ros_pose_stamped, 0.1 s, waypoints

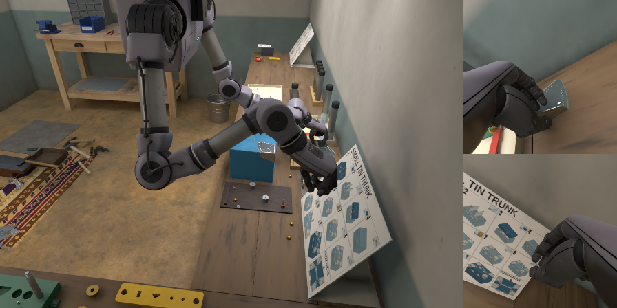R 463 -363 1121, 6 0 -100, 99 -9 6, 6, tips 15 36 124, 21 58 125, 5 57 126, -11 40 66, -27 38 59. L 574 335 838, 12 3 -99, -97 -20 -12, 17, tips 15 -31 125, 22 -63 125, 5 -63 125, -11 -40 66, -27 -38 59. Base. Camera 336 -997 1623, -11 83 -55, 99 13 0
right_pose: {position: {x: 0.4633, y: -0.3634, z: 1.1215}, orientation: {x: 0.737, y: 0.676, z: 0.020, w: 0.021}}
right_gripper: {position: 0.0062}
right_thumb: {thumb_x: 0.0153, thumb_y: 0.0363, thumb_z: 0.1245}
right_index: {index_x: 0.0214, index_y: 0.0578, index_z: 0.1250}
right_middle: {middle_x: 0.0050, middle_y: 0.0572, middle_z: 0.1255}
right_ring: {ring_x: -0.0113, ring_y: 0.0398, ring_z: 0.0658}
right_little: {little_x: -0.0271, little_y: 0.0379, little_z: 0.0591}
left_pose: {position: {x: 0.5743, y: 0.3353, z: 0.8375}, orientation: {x: -0.775, y: 0.630, z: -0.038, w: 0.047}}
left_gripper: {position: 0.0168}
left_thumb: {thumb_x: 0.0151, thumb_y: -0.0312, thumb_z: 0.1246}
left_index: {index_x: 0.0219, index_y: -0.0631, index_z: 0.1254}
left_middle: {middle_x: 0.0050, middle_y: -0.0628, middle_z: 0.1253}
left_ring: {ring_x: -0.0113, ring_y: -0.0404, ring_z: 0.0655}
left_little: {little_x: -0.0271, little_y: -0.0378, little_z: 0.0590}
base: {forward: 0.0000, left: 0.0000, turn_left: 0.000}

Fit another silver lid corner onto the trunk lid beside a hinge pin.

right_pose: {position: {x: 0.4633, y: -0.3634, z: 1.1215}, orientation: {x: 0.736, y: 0.676, z: 0.020, w: 0.022}}
right_thumb: {thumb_x: 0.0154, thumb_y: 0.0361, thumb_z: 0.1245}
right_index: {index_x: 0.0213, index_y: 0.0578, index_z: 0.1249}
right_middle: {middle_x: 0.0050, middle_y: 0.0565, middle_z: 0.1245}
right_ring: {ring_x: -0.0115, ring_y: 0.0399, ring_z: 0.0655}
right_little: {little_x: -0.0275, little_y: 0.0382, little_z: 0.0591}
left_pose: {position: {x: 0.5754, y: 0.3350, z: 0.8311}, orientation: {x: -0.776, y: 0.627, z: -0.039, w: 0.047}}
left_gripper: {position: 0.0171}
left_thumb: {thumb_x: 0.0151, thumb_y: -0.0309, thumb_z: 0.1248}
left_index: {index_x: 0.0220, index_y: -0.0632, index_z: 0.1248}
left_middle: {middle_x: 0.0050, middle_y: -0.0631, middle_z: 0.1254}
left_ring: {ring_x: -0.0116, ring_y: -0.0407, ring_z: 0.0653}
left_little: {little_x: -0.0272, little_y: -0.0380, little_z: 0.0588}
base: {forward: -0.0004, left: 0.0001, turn_left: 0.000}
